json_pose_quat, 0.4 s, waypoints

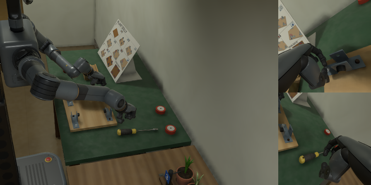R 493 -370 943, 1 0 -100, 87 49 1, 8, tips 17 29 107, 25 64 109, 6 44 75, -13 40 66. L 482 74 838, 1 0 -100, -96 -26 -1, 0, tips 17 -34 108, 25 -54 109, 6 -44 64, -14 -43 57. Base. Camera 2 -1532 2022, 35 74 -58, 93 -37 9
{"right": {"position": [0.493, -0.370, 0.943], "rotation": [0.003, 0.503, 0.864, 0.001], "gripper": 0.008, "thumb": [0.017, 0.029, 0.107], "index": [0.025, 0.064, 0.109], "middle": [0.006, 0.044, 0.075], "ring": [-0.013, 0.040, 0.066]}, "left": {"position": [0.482, 0.074, 0.838], "rotation": [0.004, -0.795, 0.606, -0.001], "gripper": 0.000, "thumb": [0.017, -0.034, 0.108], "index": [0.025, -0.054, 0.109], "middle": [0.006, -0.044, 0.064], "ring": [-0.014, -0.043, 0.057]}, "base": [0.000, 0.000, 0.000]}

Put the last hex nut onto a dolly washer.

{"right": {"position": [0.492, -0.370, 0.944], "rotation": [0.002, 0.508, 0.861, 0.003], "index": [0.026, 0.064, 0.109], "ring": [-0.013, 0.041, 0.066]}, "left": {"position": [0.482, 0.074, 0.834], "rotation": [0.004, -0.794, 0.608, -0.001], "gripper": 0.001, "thumb": [0.017, -0.039, 0.106], "index": [0.024, -0.050, 0.107], "middle": [0.006, -0.045, 0.064], "ring": [-0.013, -0.042, 0.058]}, "base": [0.000, 0.000, -0.001]}
